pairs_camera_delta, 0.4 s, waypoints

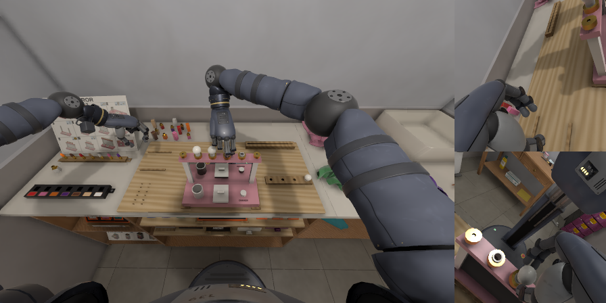R 2 -12 530, -1 67 74, 17 73 -66, 30, tips 15 24 124, 24 69 125, 6 69 125, -10 40 66, -21 39 59. L -356 -41 604, 0 66 75, -77 48 -43, 35, tips 16 -22 124, 23 -72 125, 6 -72 125, -10 -40 66, -21 -39 59. Base. Head 0 48. Camera 1456, 0 -67 -74

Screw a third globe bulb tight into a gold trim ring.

R: position x=+0 y=+0 z=+0 rotation rx=+0.1 ry=+0.2 rz=+0.0 grip=-8 thumb thumb_x=+0 thumb_y=+5 thumb_z=+0 index index_x=+0 index_y=-4 index_z=+1 middle middle_x=+0 middle_y=-1 middle_z=+0 ring ring_x=+0 ring_y=+0 ring_z=-1 little little_x=+0 little_y=+0 little_z=+0 | L: position x=-1 y=+0 z=+0 grip=-1 thumb thumb_x=+0 thumb_y=+0 thumb_z=+0 index index_x=+0 index_y=+0 index_z=+0 middle middle_x=+0 middle_y=+1 middle_z=+0 ring ring_x=+0 ring_y=+0 ring_z=-1 little little_x=+0 little_y=+0 little_z=+0
